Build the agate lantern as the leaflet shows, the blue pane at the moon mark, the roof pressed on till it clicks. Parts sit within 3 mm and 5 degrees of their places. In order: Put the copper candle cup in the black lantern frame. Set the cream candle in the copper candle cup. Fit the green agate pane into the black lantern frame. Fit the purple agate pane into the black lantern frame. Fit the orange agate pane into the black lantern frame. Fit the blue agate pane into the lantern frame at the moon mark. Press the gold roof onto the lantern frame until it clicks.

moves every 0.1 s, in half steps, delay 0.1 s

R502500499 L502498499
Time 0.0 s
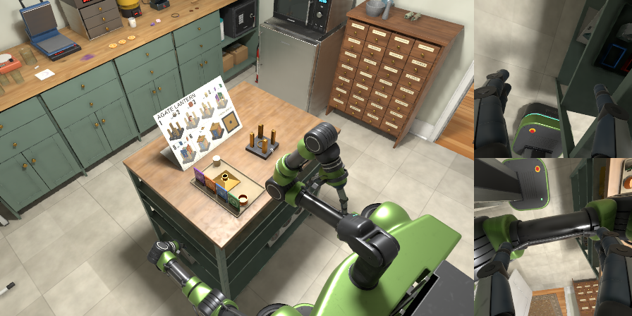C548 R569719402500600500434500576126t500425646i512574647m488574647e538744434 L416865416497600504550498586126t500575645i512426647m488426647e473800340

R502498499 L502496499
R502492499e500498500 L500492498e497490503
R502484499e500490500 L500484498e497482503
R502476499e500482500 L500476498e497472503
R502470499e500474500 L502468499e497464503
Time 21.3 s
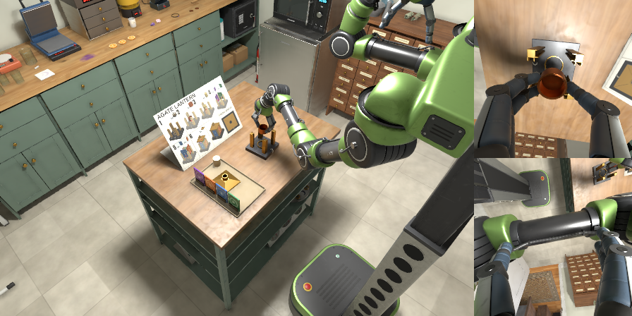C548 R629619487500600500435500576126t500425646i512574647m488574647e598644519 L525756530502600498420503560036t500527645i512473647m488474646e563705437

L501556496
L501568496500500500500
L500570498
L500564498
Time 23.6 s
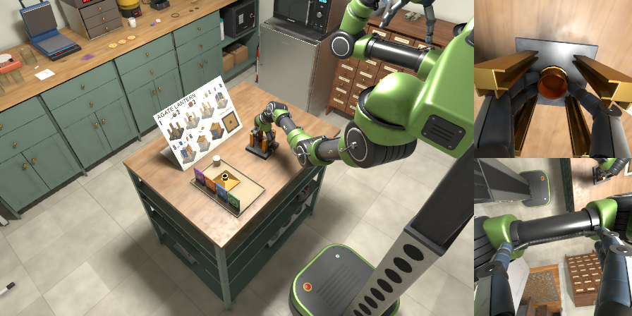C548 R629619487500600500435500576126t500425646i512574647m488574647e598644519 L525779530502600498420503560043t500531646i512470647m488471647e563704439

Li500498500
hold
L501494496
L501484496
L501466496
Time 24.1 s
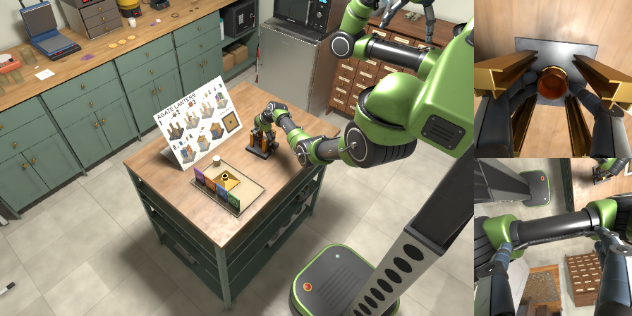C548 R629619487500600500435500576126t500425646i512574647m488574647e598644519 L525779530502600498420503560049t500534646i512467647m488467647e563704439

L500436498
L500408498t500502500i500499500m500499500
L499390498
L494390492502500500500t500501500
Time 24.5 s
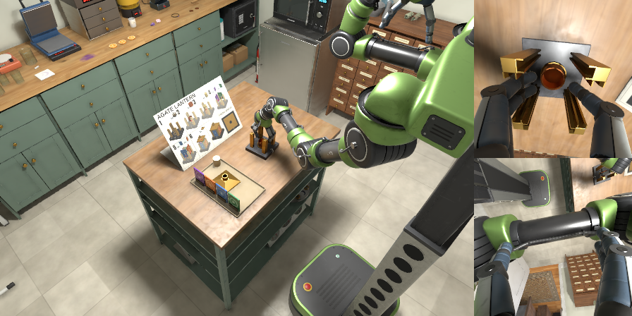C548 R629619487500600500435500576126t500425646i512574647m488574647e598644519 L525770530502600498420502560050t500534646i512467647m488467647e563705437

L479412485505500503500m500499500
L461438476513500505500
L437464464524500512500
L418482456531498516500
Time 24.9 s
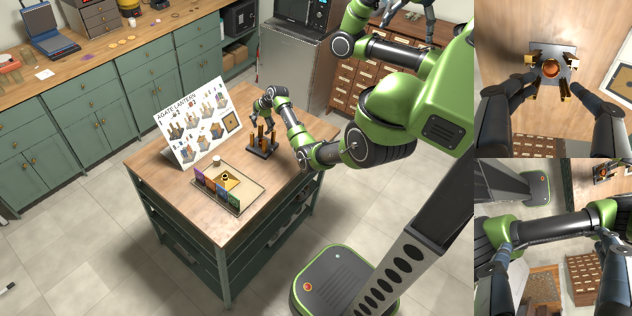C548 R629619487500600500435500576126t500425646i512574647m488574647e598644519 L522754528500600502420499560052t500535645i512466647m488466647e563707435

L400498445534498521500
L391508441530498520500
L387516440519498517500
L385522441508496510500
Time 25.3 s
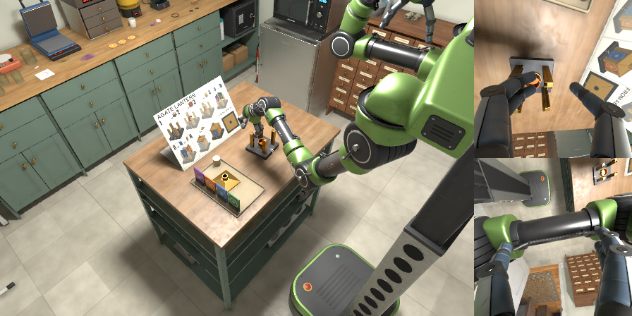C548 R629619487500600500435500576126t500425646i512574647m488574647e598644519 L506753521490597520421480557052t500535646i512466647m488466647e562715422

L384526443493496502500
L386528446481496493500
L391534449473498485500
L400540455468498478500
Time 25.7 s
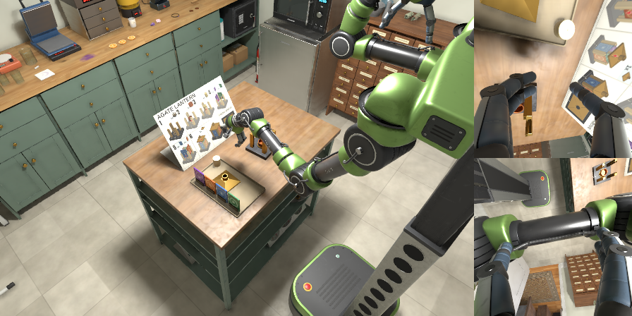C548 R629619487500600500435500576126t500425646i512574647m488574647e598644519 L486757511487597519420479556052t500535646i512466647m488466647e555714419

L419548462472498479500
L440550469478498482500
L464544479486500488500
L482532488
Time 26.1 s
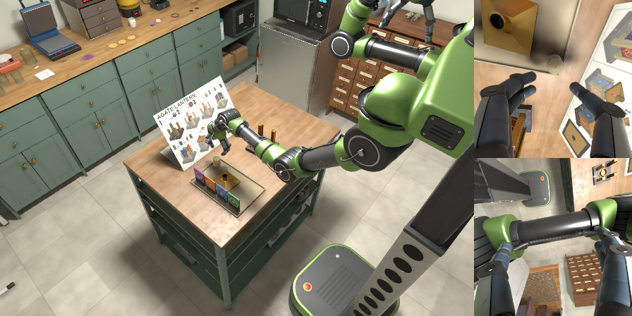C548 R628619487500600500435500576126t500425646i512574647m488574647e598644519 L471766504499600502418498557052t500535646i512466647m488466647e542705427

L497518495
hold
L502500499
hold
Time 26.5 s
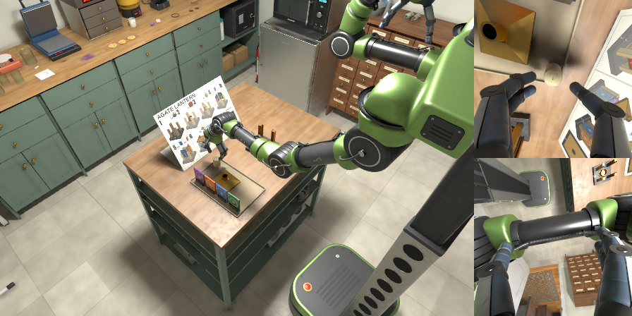C548 R629619487500600500435500576126t500425646i512574647m488574647e598644519 L468770503502600499418502557052t500535646i512466647m488466647e538702429

hold
L500514498
L502528499
L502540499
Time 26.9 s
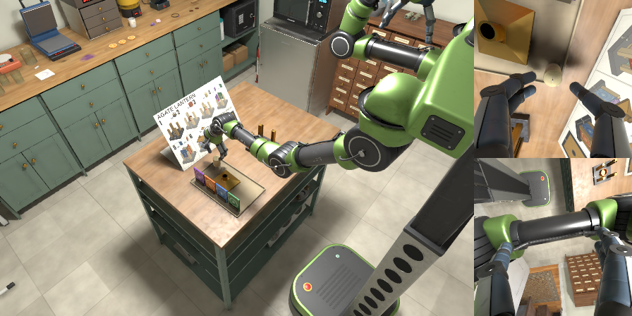C548 R629619487500600500435500576126t500425646i512574647m488574647e598644519 L468772503502600499418502558052t500535646i512466647m488466647e538701429

L502542499
L502536499
L503528497
L502516499
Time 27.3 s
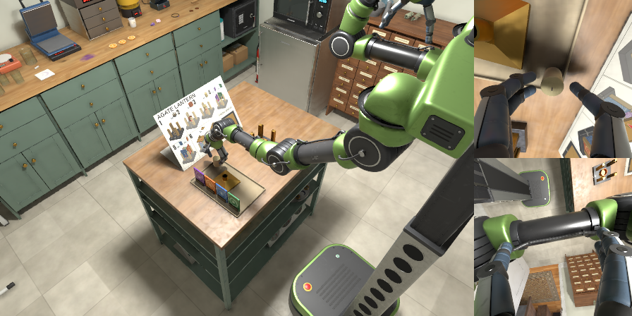C548 R629619487500600500435500576126t500425646i512574647m488574647e598644519 L468779503502600499418502558052t500535646i512466647m488466647e537699430

hold
hold
Lt500496500i500505500m500504500
Lt500495500i500506500m500505500
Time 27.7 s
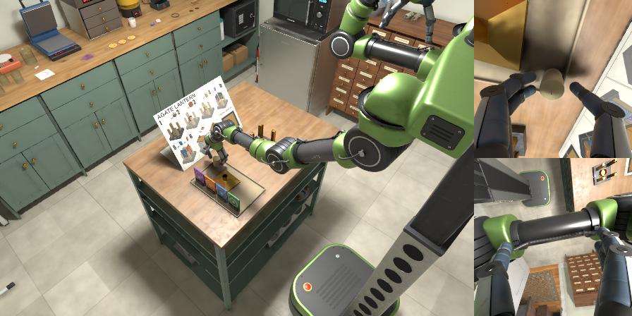C548 R629619487500600500435500576126t500425646i512574647m488574647e598644519 L468781503502600499418502557052t500535646i512466647m488466647e536699431

Lt500495500m500505500
Lt500495500i500506500m500505500
Lt500495500i500506500m500505500
Lt500495500i500506500m500505500
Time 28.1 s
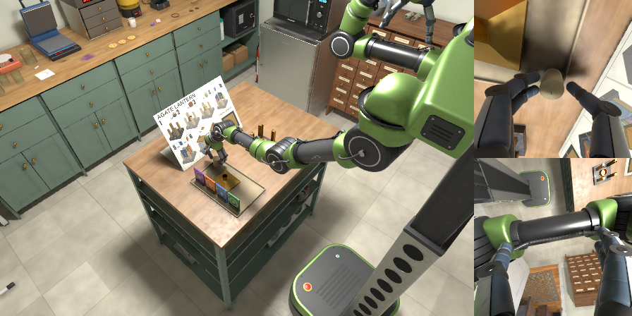C548 R629619487500600500435500576126t500425646i512574647m488574647e598644519 L468781503502600499418502558039t500529646i512473647m488472647e536699431

Lt500495500i500506500m500505500
Lt500495500i500506500m500505500
Lt500499500i500502499m500505500
Lm500502500
Lt500495498i500505498m500503499
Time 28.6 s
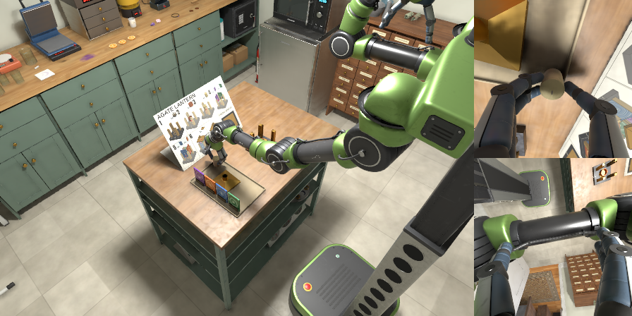C548 R629619487500600500435500576126t500425646i512574647m488574647e598644519 L468781503502600499418502558030t500525646i512478648m488477647e536699431

Lt500490497i500508498m500505498
Lt500487496i500510497m500508497
Li500510497
hold
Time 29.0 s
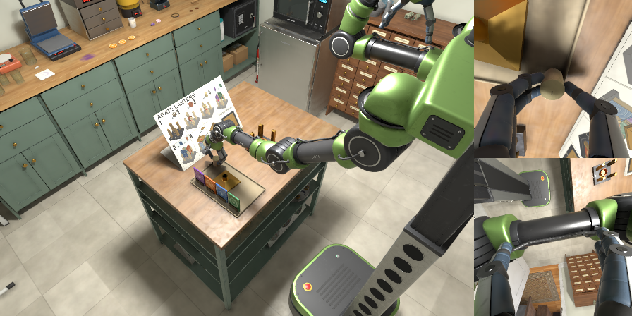C548 R629619487500600500435500576126t500425646i512574647m488574647e598644519 L468781503502600499418502558028t500524645i512478647m488478646e536699431

Lt500489497
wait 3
L503490497
L502482499
L508460500501500502500
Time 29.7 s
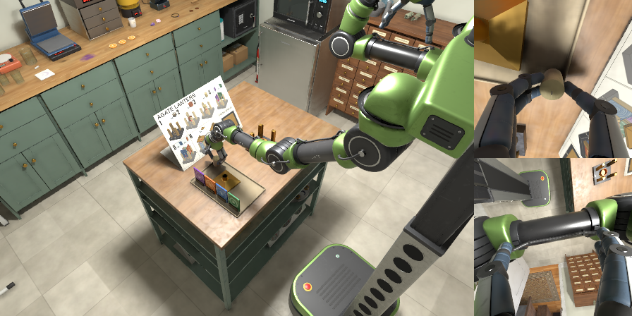C548 R629619487500600500435500576126t500425646i512574647m488574647e598644519 L468780503502600499418502558028t500523645i512478647m488478646e537699431

L519438505507500506500
L540424514515500514500
L561418521526500521500
L581420530531500524500
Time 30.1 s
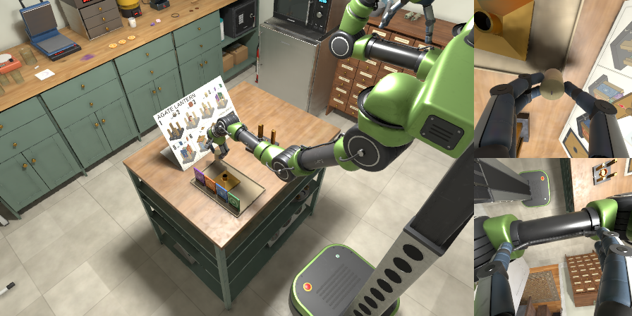C548 R629619487500600500435500576126t500425646i512574647m488574647e598644519 L472770505497600505418495557028t500523645i512478647m488478646e542705427

L596424536535502525500
L605428542531502518500
L610434547524504510500
L611436551512504501500
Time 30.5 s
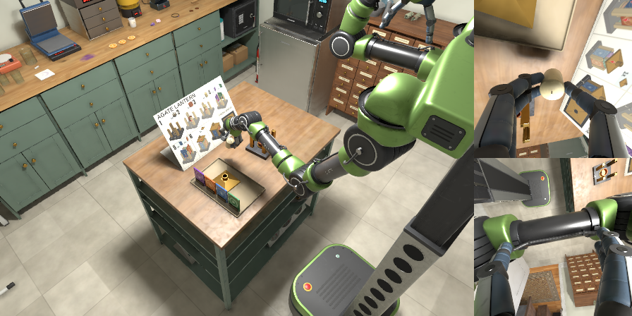C548 R629619487500600500435500576126t500425646i512574647m488574647e598644519 L487757512484596523421473555028t500523645i512478647m488478646e556716417

L613438554500504492500
L614444556483502484500
L612452556472502479500
L604468554464502477500
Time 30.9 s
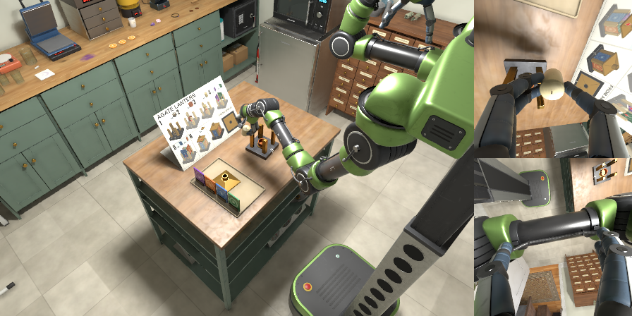C548 R629619487500600500435500576126t500425646i512574647m488574647e598644519 L507747521489597522421478557028t500523645i512478647m488478646e562716420

L594488547464502479500
L574512534469502484500
L554530523478500489500
L530536511487500493500
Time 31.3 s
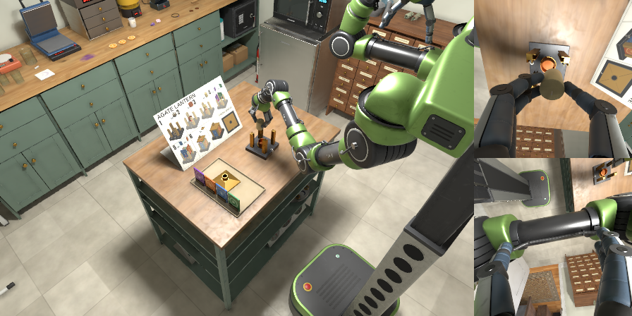C548 R629619487500600500435500576126t500425646i512574647m488574647e598644519 L522746529500600502420499560028t500523645i512478647m488478646e563707435

L516532504
L504520499
L500510498500500500500
L500502498
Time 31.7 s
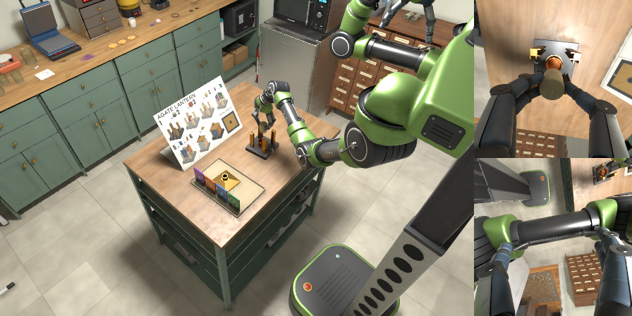C548 R629619487500600500435500576126t500425646i512574647m488574647e598644519 L525752530502600498420503560028t500523645i512478647m488478646e563705438

hold
hold
hold
L501506496
L501514494
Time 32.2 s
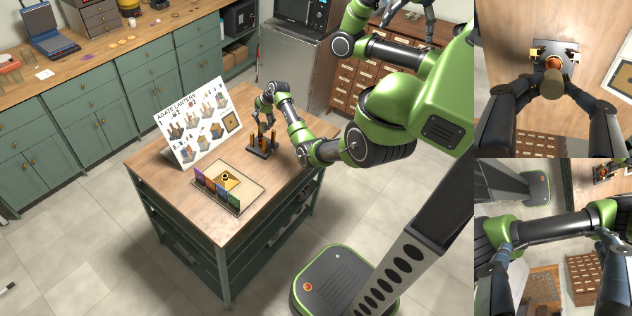C548 R629619487500600500435500576126t500425646i512574647m488574647e598644519 L525752530502600498420503560028t500523645i512478647m488478646e563705438

L501528494
L501540496
L501554496
L501560496
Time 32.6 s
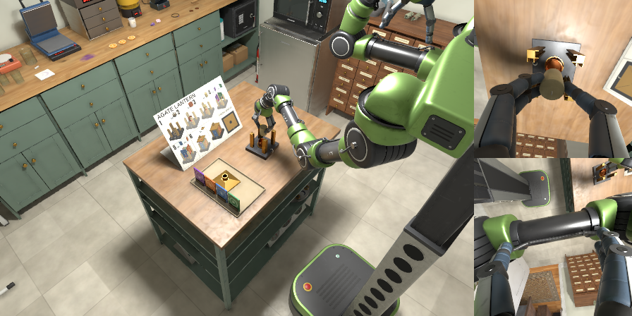C548 R629619487500600500435500576126t500425646i512574647m488574647e598644519 L525757530502600498420503560028t500523645i512478647m488478646e563705437

L501556496
L499548498
L499538498
L500532498
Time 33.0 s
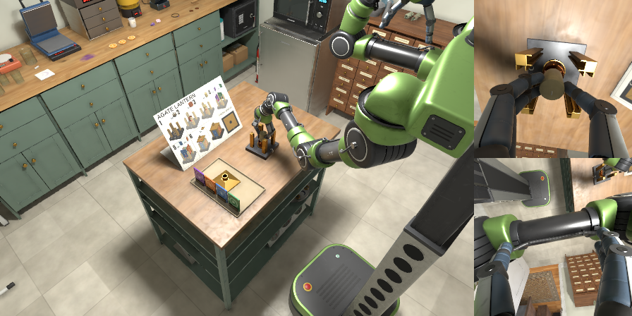C548 R629619487500600500435500576126t500425646i512574647m488574647e598644519 L525767530502600498420503560028t500523645i512478647m488478646e563706437

L501530496
L501528496
L500524498
L500516498
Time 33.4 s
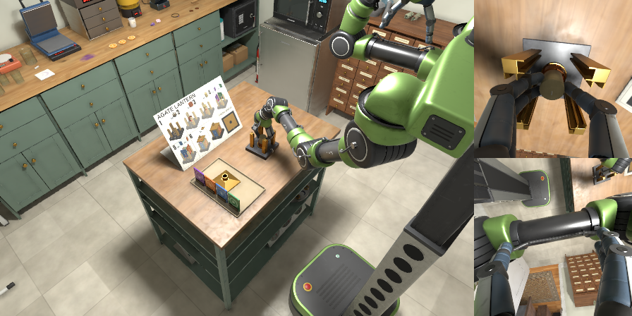C548 R629619487500600500435500576126t500425646i512574647m488574647e598644519 L525773530502600498420503560028t500523645i512478647m488478646e563705438

L500508498
hold
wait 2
Lt500495499i500505499m500504499
Lt500499500i500501500m500501500
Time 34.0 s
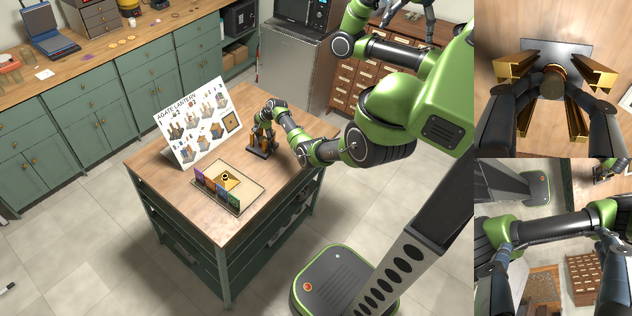C548 R629619487500600500435500576126t500425646i512574647m488574647e598644519 L525775530502600498420503560028t500523645i512478647m488478646e563705438

Lt500501500i500498500m500498500
Lt500502500i500497500m500497500
Lt500504500i500496500m500496500
Lt500506500i500493500m500494500
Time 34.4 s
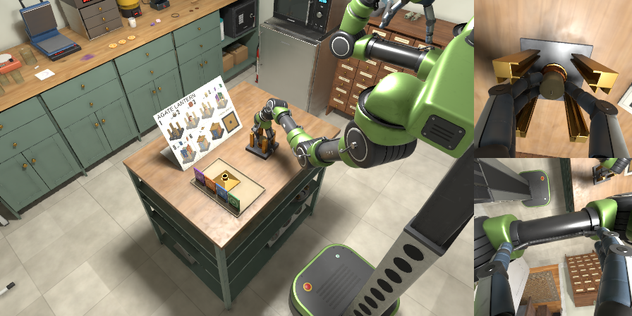C548 R629619487500600500435500576126t500425646i512574647m488574647e598644519 L525775530502600498420503560033t500525646i512476647m488476647e563705438

Li500495500
Lm500497500
Lt500501500
hold
L500492498
L500476498
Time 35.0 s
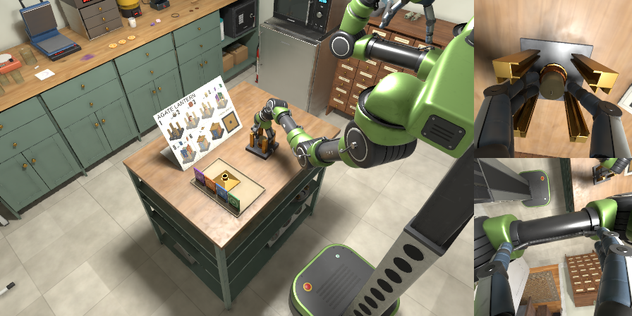C548 R629619487500600500435500576126t500425646i512574647m488574647e598644519 L525775530502600498420503560043t500531646i512471647m488471647e563705438

L500448498
L501416496
L501390496t500491500i500509500m500508500
L502378492t500498500i500502500m500501500
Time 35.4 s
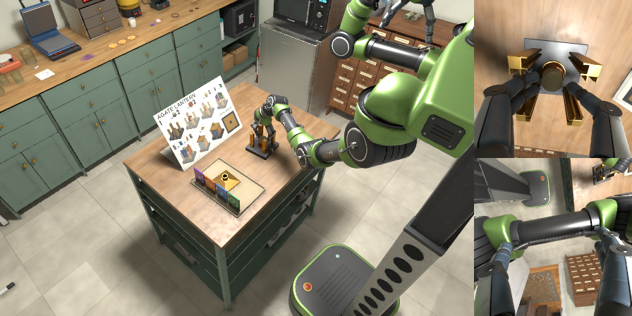C548 R629619487500600500435500576126t500425646i512574647m488574647e598644519 L525767530502600498420503560043t500531646i512470647m488471647e563706437

L496388483501496502500t500495499i500505499m500504499
L488412464505492503500t500495500i500506500m500505500
L481444442511482505500t500495500i500506500m500505500
L475466426519474507500t500496500i500505500
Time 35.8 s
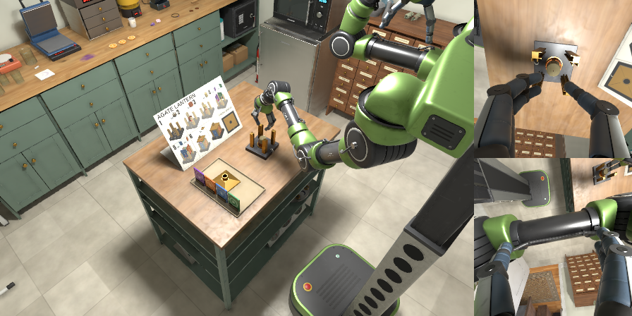C548 R629619487500600500435500576126t500425646i512574647m488574647e598644519 L524748528501600500419501558032t500525645i512476647m488475646e564707435

L473484415522466510500t500496500i500504500m500505500
L471496415524462510500t500497499i500503499m500502499
L471504415525460508500t500493498i500506498m500505499
L471508417525460508500t500499500i500502500m500501500
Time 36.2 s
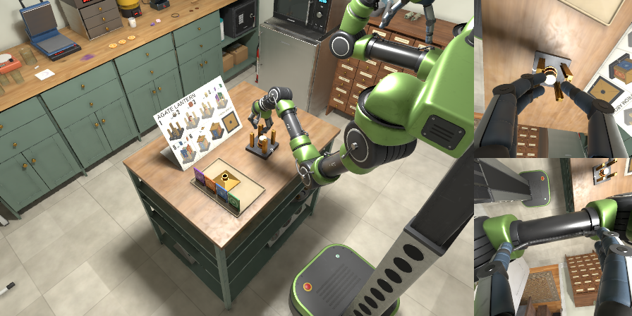C548 R629619487500600500435500576126t500425646i512574647m488574647e598644519 L520744515495599512410490542021t500520645i512482647m488481646e566715422

L471510415525460506500t500496499i500503499m500503499
L470512412525458506500t500501501i500499501m500500501
L470512411524458504500t500502501i500498501
L468512410522456501500
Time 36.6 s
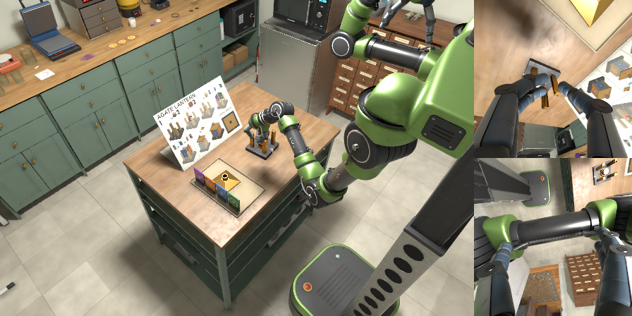C548 R629619487500600500435500576126t500425646i512574647m488574647e598644519 L514746501487596525403482517015t500516644i512485646m488483646e570722407

L469512408521456499500
L467514406517456496500i500499500
L466514403516456494500
L464514403513454491500
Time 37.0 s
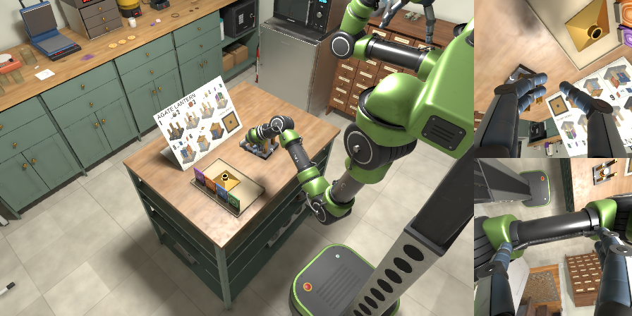C548 R629619487500600500435500576126t500425646i512574647m488574647e598644519 L508748485480592533402482489019t500519645i512483647m488482647e574725395

L464514403511454488500
L464512403508454485500
L466514403506456483500
L465512405505456481500
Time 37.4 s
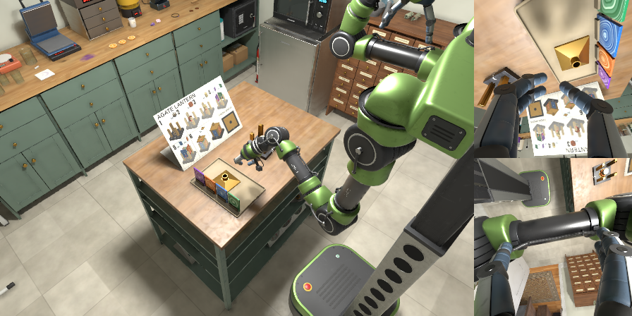C548 R629619487500600500435500576126t500425646i512574647m488574647e598644519 L502751469477591534408491462019t500519645i512482647m488482647e576726387

L467514408503456478500
L464514409501458478500
L466520412499462477500
L466528412500470482500
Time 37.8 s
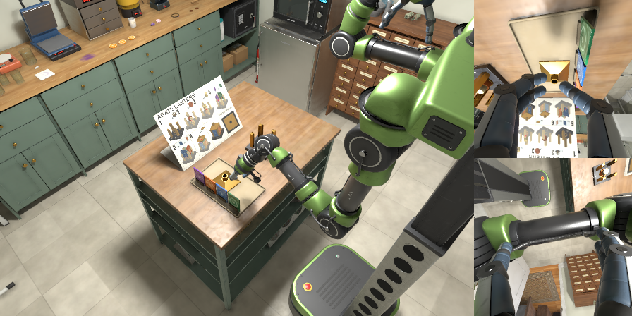C548 R629619487500600500435500576126t500425646i512574647m488574647e598644519 L495753453480593531420503440019t500519645i512482647m488482647e577726385

L474532428499478487500
L485530453499488494500
L493522476
hold
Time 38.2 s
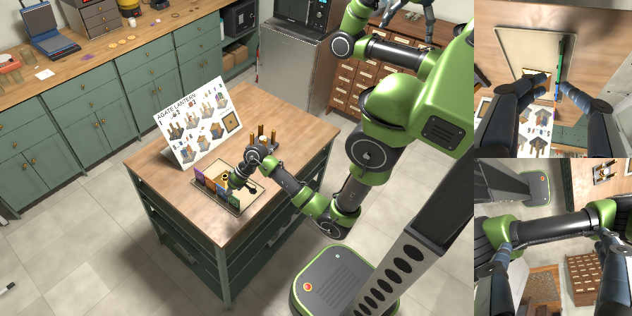C548 R629619487500600500435500576126t500425646i512574647m488574647e598644519 L490759440484594529431510429019t500519645i512482647m488482647e576726384

hold
hold
hold
hold
hold
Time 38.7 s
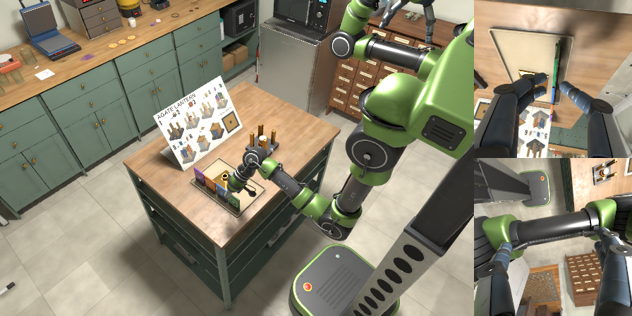C548 R629619487500600500435500576126t500425646i512574647m488574647e598644519 L490760439484595528431510428019t500519645i512482647m488482647e577726384

hold
L502500500
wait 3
L502516499
L502534499
L502548499
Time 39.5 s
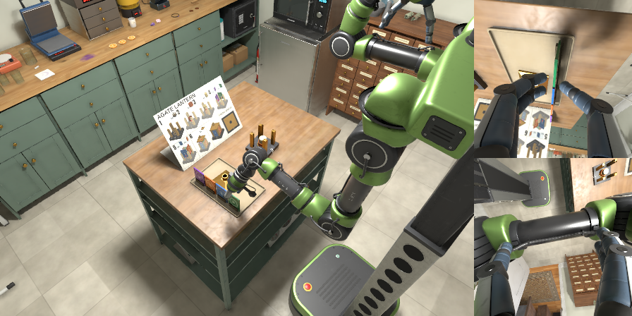C548 R629619487500600500435500576126t500425646i512574647m488574647e598644519 L490762439484595528431510428019t500519645i512482647m488482647e577726384

L502548499
L502542499
L502532499
L502520499
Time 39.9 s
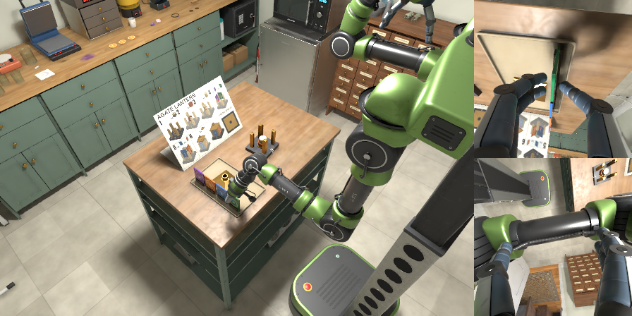C548 R629619487500600500435500576126t500425646i512574647m488574647e598644519 L490770439484595528431510428019t500519645i512482647m488482647e578726383

hold
hold
Lt500496500i500505500m500504500
Lt500495500m500505500
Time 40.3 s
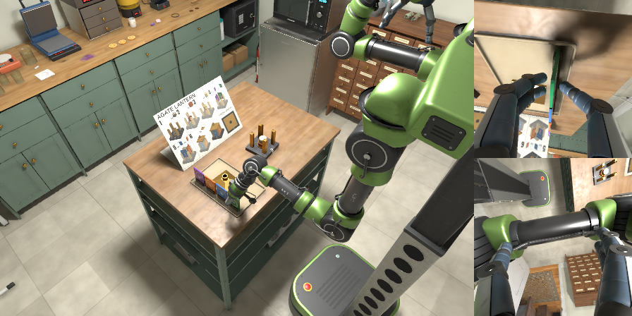C548 R629619487500600500435500576126t500425646i512574647m488574647e598644519 L490772439484595528431510428019t500519645i512482647m488482647e579726382

Lt500495500i500505500m500505500
Lt500495500i500506500m500505500
Lt500495500i500506500m500505500
Lt500495500i500506500m500506500
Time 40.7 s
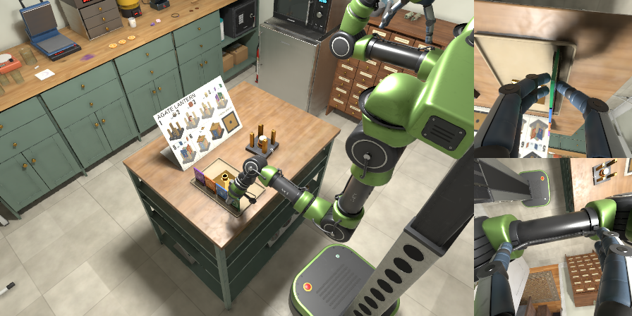C548 R629619487500600500435500576126t500425646i512574647m488574647e598644519 L490772439484595528431510428007t500513645i512489647m488488647e579726382

Lt500495500i500506500m500506500
Lt500499500i500502500m500503500
Lt500489495i500509496m500508496
Lt500478487i500518490m500516491
Lt500471481i500523486m500522487
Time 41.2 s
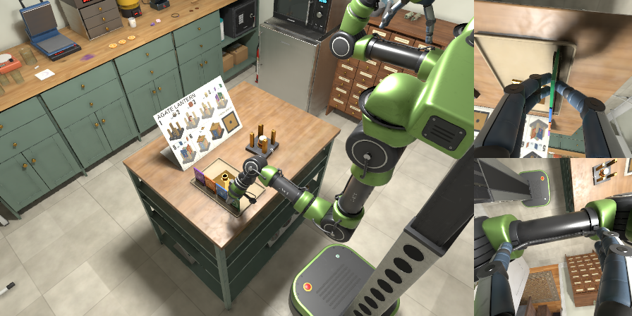C548 R629619487500600500435500576126t500425646i512574647m488574647e598644519 L490772439484595528431510428001t500510646i512492648m488492647e579726382

hold
Lt500473483i500523487m500522488
hold
Li500524487
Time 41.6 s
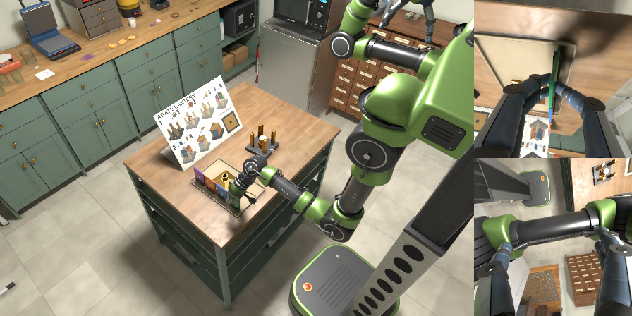C548 R629619487500600500435500576126t500425646i512574647m488574647e598644519 L490772439484595528431510428000t500508644i512493646m488492646e579726382

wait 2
L500492500
L500482500
L502462500
L502440499
L502410499
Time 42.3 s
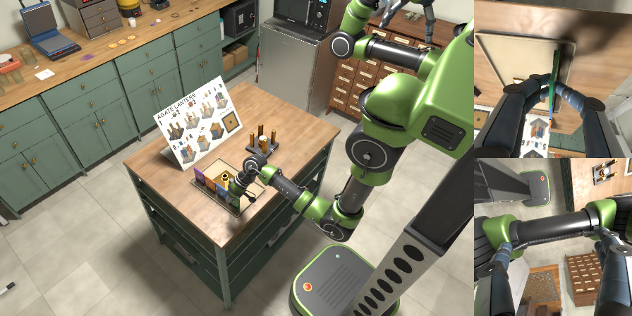C548 R629619487500600500435500576126t500425646i512574647m488574647e598644519 L490769440484595528431510428000t500508644i512493646m488492646e578726383

L502388499
L503382505
L505390514500504500500
L512410536500512502500
